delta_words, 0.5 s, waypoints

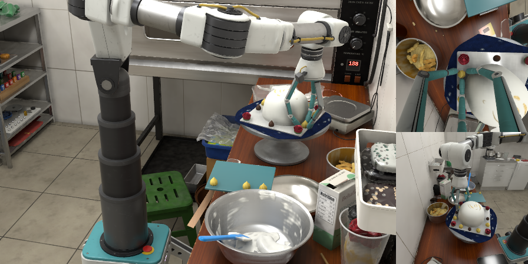R 311 680 1379, 0 100 0, -48 0 88, 25, tips 0 -19 199, 16 10 200, -16 9 199. Base. Camera 1628, 0 46 89, 100 1 0

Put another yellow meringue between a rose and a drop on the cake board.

R left 23 up 35 near 47 open 1t500500500i500500500m500500500 B500501500
